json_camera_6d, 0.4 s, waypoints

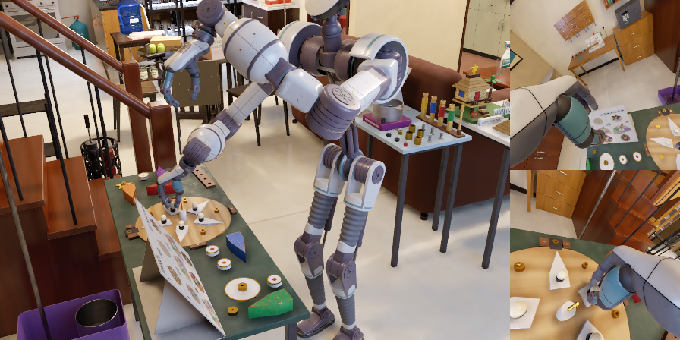R -324 129 1982, 4 90 43, -96 -9 28, 14, tips 22 40 154, 30 74 155, 6 75 155. L -212 -214 1495, 4 90 44, 77 -31 56, 50, tips 22 -23 153, 30 -93 155, 6 -93 154. Camera 1819, -3 -90 -43
{"right": {"position": [-0.324, 0.129, 1.982], "rotation": [-0.290, 0.417, -0.861, -0.956, -0.092, 0.277], "gripper": 0.014, "thumb": [0.022, 0.040, 0.154], "index": [0.030, 0.074, 0.155], "middle": [0.006, 0.075, 0.155]}, "left": {"position": [-0.212, -0.214, 1.495], "rotation": [-0.636, -0.318, 0.703, 0.771, -0.306, 0.559], "gripper": 0.050, "thumb": [0.022, -0.023, 0.153], "index": [0.030, -0.093, 0.155], "middle": [0.006, -0.093, 0.154]}}

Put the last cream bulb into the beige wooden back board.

{"right": {"position": [-0.322, 0.129, 1.986], "rotation": [0.382, 0.382, -0.841, -0.924, 0.191, -0.332], "gripper": 0.026, "thumb": [0.021, 0.035, 0.154], "index": [0.030, 0.081, 0.155], "middle": [0.006, 0.079, 0.155]}, "left": {"position": [-0.212, -0.215, 1.496], "rotation": [-0.636, -0.318, 0.703, 0.771, -0.305, 0.559], "gripper": 0.051, "thumb": [0.022, -0.022, 0.154], "index": [0.030, -0.094, 0.155], "middle": [0.006, -0.093, 0.155]}}
